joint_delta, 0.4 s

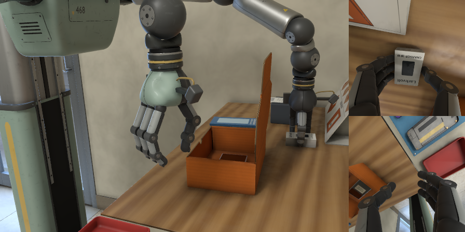R joints 114 48 -127 122 -66 4 -76, 440 -247 913, 0 0 -100, -54 -84 0, 48, tips 0 -34 145, 23 32 147, 0 32 147, -23 32 147. L joints 89 18 -128 54 -58 19 -134, 658 245 786, 0 4 -100, 5 -100 -4, 57, tips 0 40 145, 23 -33 147, 0 -35 147, -23 -35 147. Torso joints 738. Base. Camera 662 -759 1135, -37 89 -28, 93 37 -5

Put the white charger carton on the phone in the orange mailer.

R500500500500500500500499t500500500i500500500m500500500r500499500 L500500500500500500500481t500491499i500506499m500507500r500506499 B500500500
